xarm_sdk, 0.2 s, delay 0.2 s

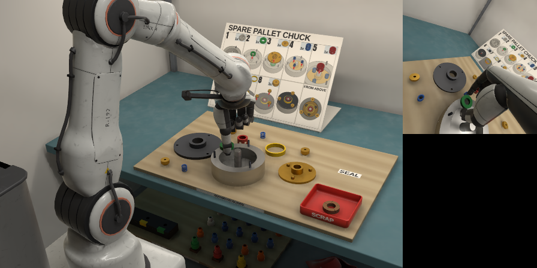R 586 18 75, 0 -1 -100, 87 49 0, 27, tips 21 33 177, 21 100 178, 9 62 105, -14 57 93, -30 55 85. Base. Camera -450 -595 776, 72 49 -49, 53 -85 -6
arm.set_servo_cartesian([586.3, 17.6, 74.7, -179.8, 0.3, 119.5])
arm.set_gripper_position(166)
arm.move_thumb(21.1, 33.0, 176.7)
arm.move_index(21.3, 100.0, 178.4)
arm.move_middle(8.9, 61.8, 105.3)
arm.move_ring(-13.7, 57.1, 93.2)
arm.move_little(-30.3, 55.3, 84.6)
base.move(0.0, 0.0, 0.0)

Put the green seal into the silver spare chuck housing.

arm.set_servo_cartesian([586.2, 17.5, 74.5, -179.8, 0.3, 119.5])
arm.set_gripper_position(84)
arm.move_thumb(21.1, 41.5, 176.7)
arm.move_index(21.3, 93.0, 178.4)
arm.move_middle(8.7, 61.9, 105.5)
arm.move_ring(-13.8, 57.1, 93.4)
arm.move_little(-30.0, 55.3, 84.6)
